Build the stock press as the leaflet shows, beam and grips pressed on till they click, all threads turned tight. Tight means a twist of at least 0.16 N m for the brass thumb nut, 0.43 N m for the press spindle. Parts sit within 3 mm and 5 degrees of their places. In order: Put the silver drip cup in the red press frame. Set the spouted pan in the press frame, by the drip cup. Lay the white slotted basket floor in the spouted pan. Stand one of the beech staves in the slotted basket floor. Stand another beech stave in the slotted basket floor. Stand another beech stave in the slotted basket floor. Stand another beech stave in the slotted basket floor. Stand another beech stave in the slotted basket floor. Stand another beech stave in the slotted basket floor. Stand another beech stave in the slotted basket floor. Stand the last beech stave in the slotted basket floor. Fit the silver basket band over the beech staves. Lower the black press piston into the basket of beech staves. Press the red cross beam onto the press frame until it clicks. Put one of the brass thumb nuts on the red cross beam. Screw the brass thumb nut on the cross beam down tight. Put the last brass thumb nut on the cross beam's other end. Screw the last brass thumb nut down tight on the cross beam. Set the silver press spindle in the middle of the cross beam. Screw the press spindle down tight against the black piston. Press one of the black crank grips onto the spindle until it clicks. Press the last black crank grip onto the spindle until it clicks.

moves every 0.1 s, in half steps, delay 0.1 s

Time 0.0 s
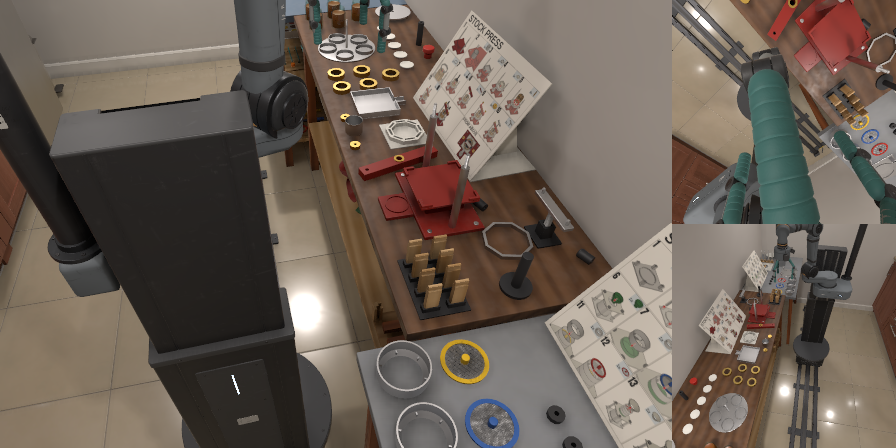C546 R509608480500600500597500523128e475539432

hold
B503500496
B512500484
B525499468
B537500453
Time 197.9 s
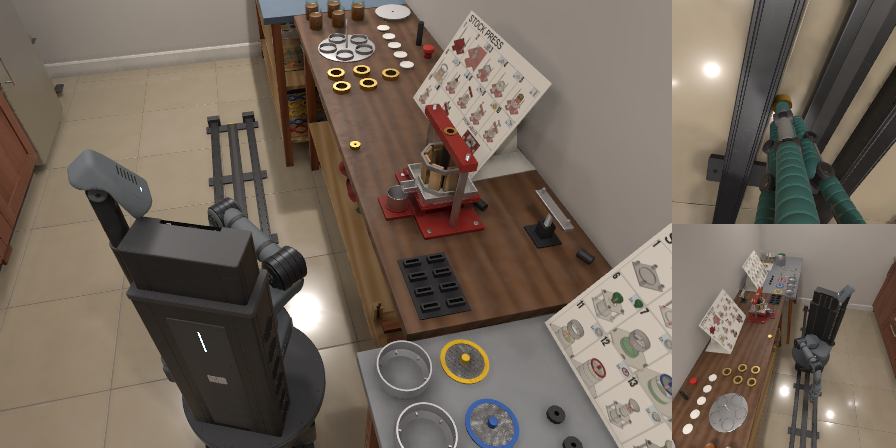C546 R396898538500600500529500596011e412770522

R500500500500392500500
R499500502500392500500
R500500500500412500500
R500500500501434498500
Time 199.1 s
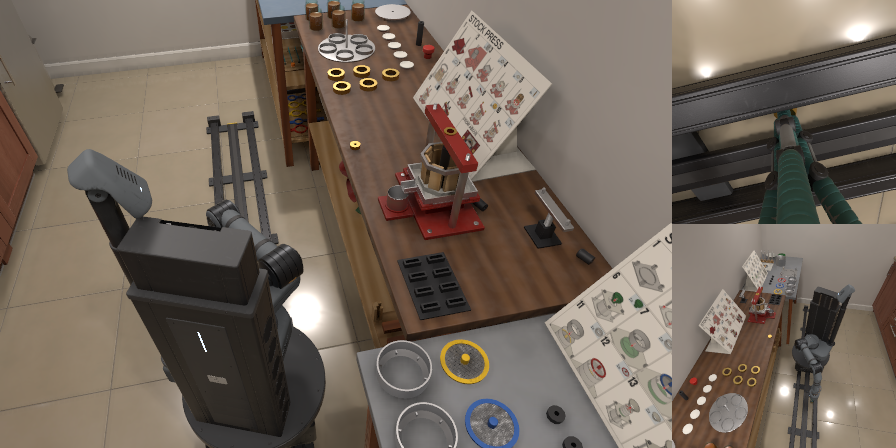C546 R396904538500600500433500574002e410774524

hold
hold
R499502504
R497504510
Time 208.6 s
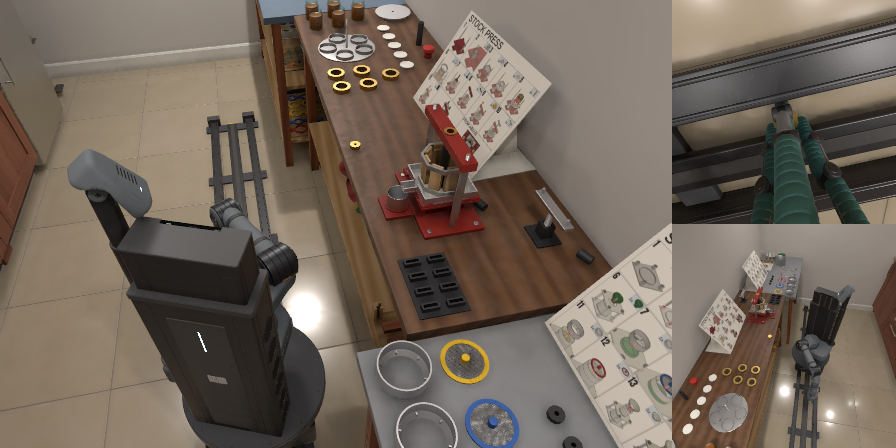C546 R400908541500600500433500574027e411777529

R493478499
R494468501
R496466499
R496478499
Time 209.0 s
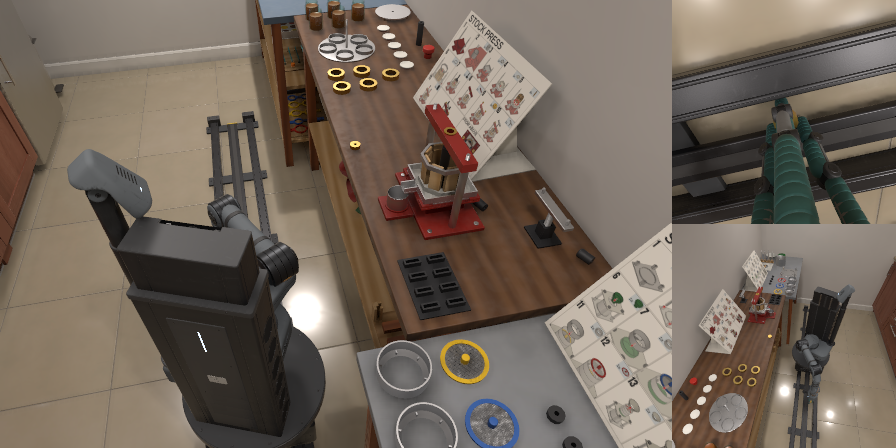C546 R399902541500600500433500574027e410773529

R498494499
hold
hold
R500486500
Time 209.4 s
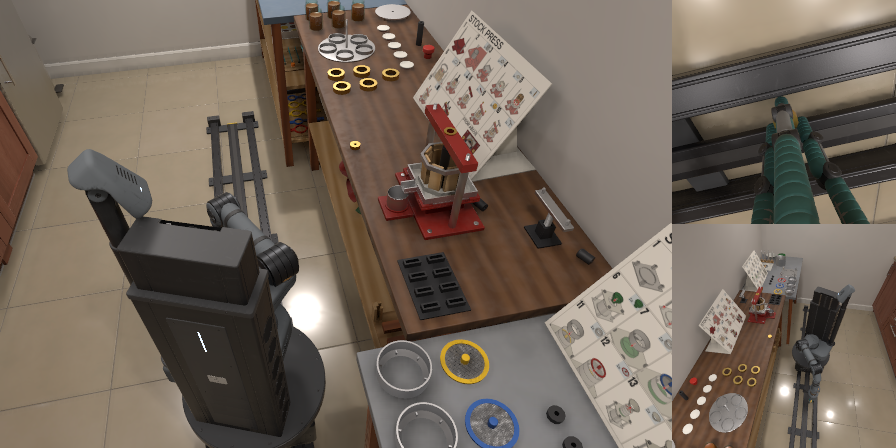C546 R399901540500600500433500574027e410770528

R500472500
R500458500
R500450500
R500438500
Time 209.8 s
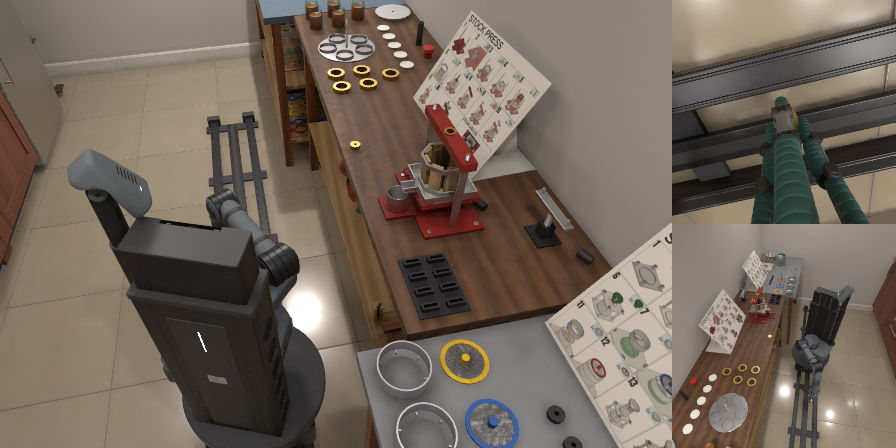C546 R399894540500600500433500574027e410765528

R500426500
R502416501
R503408503500502500500
R505404507500504500500
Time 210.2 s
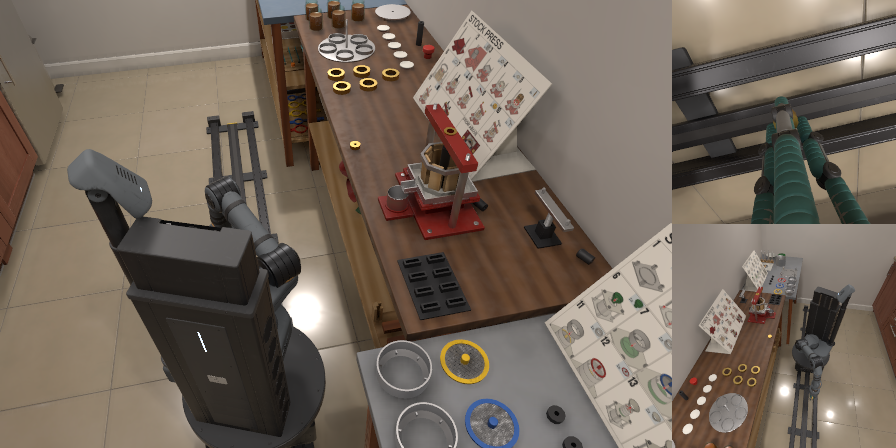C546 R399877541500600500433500574027e413751525

R507402514498508499500
R507404519498510499500
R511406522498510499500
R512406523498510499500
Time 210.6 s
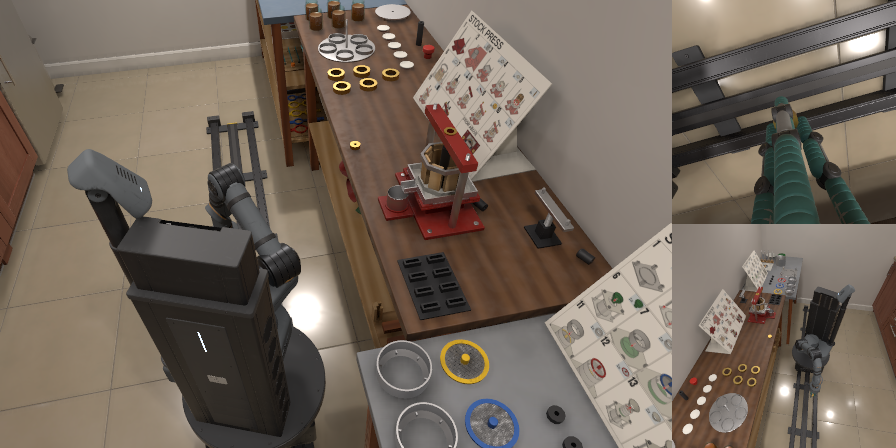C546 R400856543500600500438500578027e420734520

R511406525500512500500
R509404523501512498500
R509404523500510497500
R511404525498510499500
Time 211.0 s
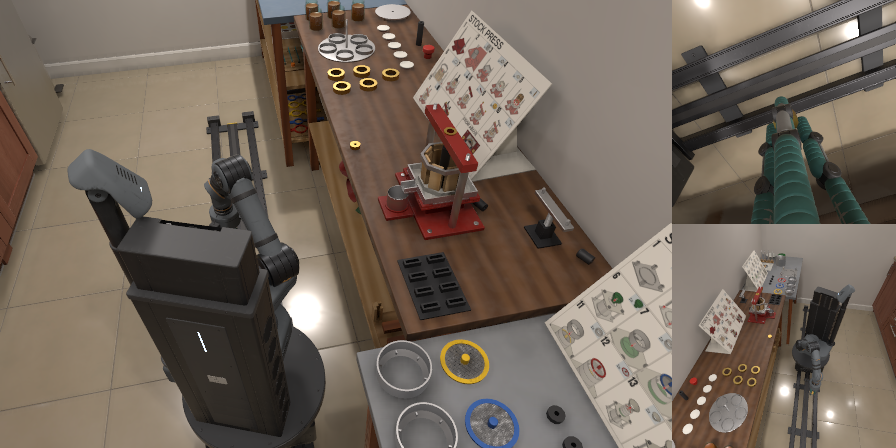C546 R403835548500600501444500583027e427722514

R511404525500512500500
R511404525500512500500
R511406525498512499500
R511406525498512499500
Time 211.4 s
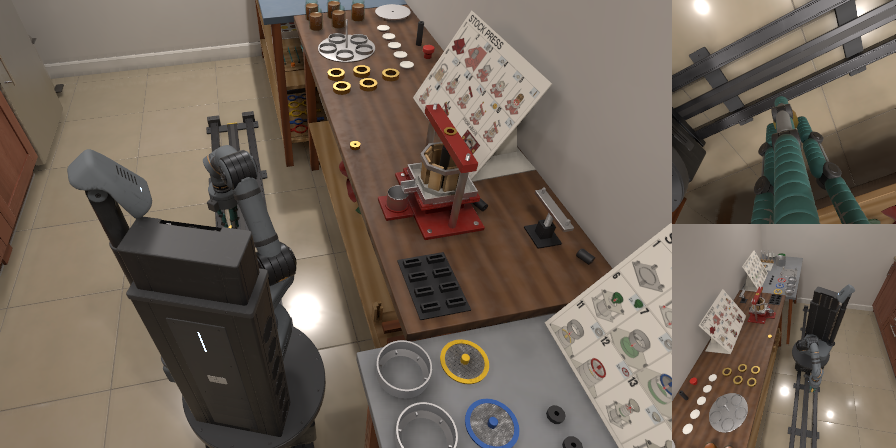C546 R405815553500600500451500587027e433714509

R509404526501510498500
R509402526501510498500
R509406523500512500500
R509410523500512500500
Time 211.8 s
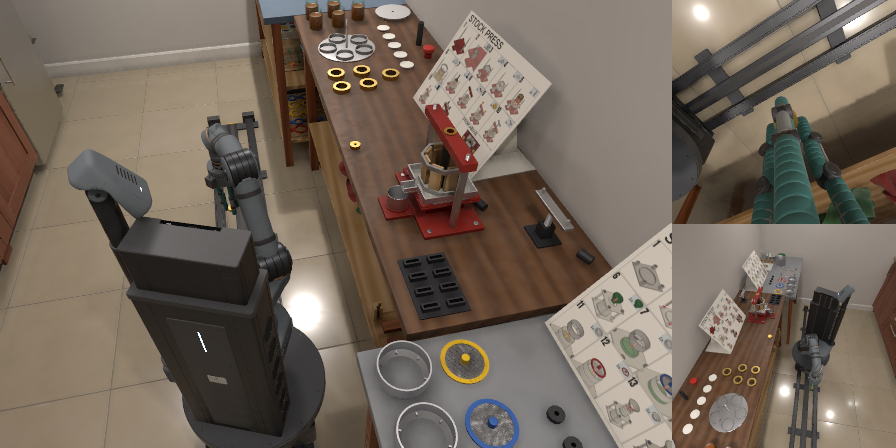C546 R408794558500600500458500591027e435710506

R509418523498510499500
R506438518498506499500
R504462511500504500500
R501484506
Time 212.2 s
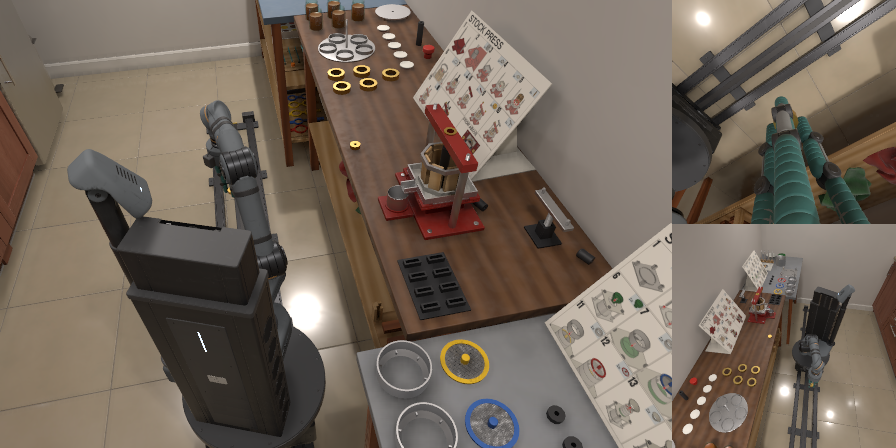C546 R409778562500600500464500593027e434710508

hold
hold
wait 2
R500496500
R500490500e500494503
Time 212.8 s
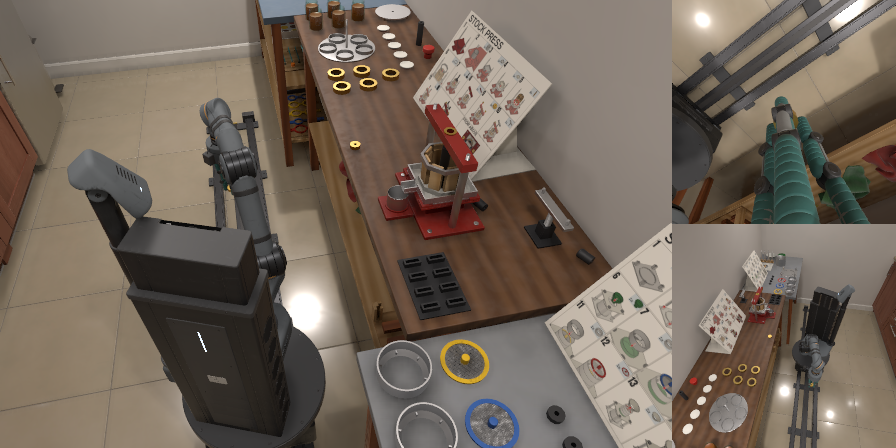C546 R409777562500600500465500594027e433710509

R500482500e500486503
R500476500e502476501
R500472500e502470501
R500466500e499464502
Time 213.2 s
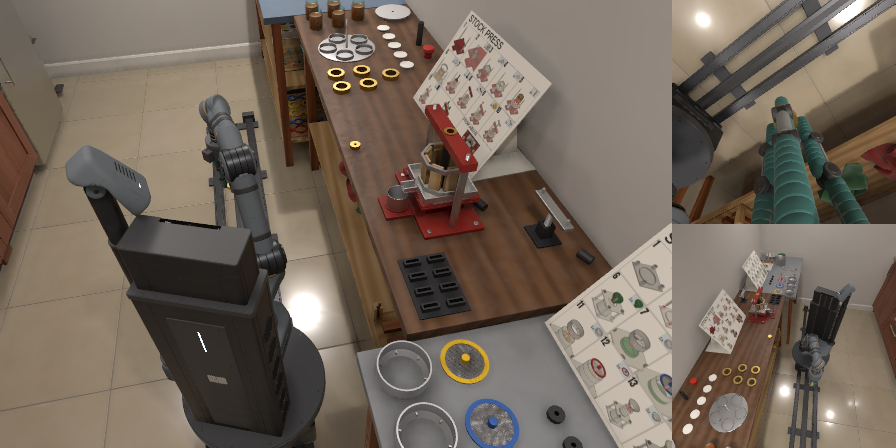C546 R409773562500600500465500594027e434707509

R499460502e499462502
R500452500e499460502
R500450500e499460502
R500454500e497460500
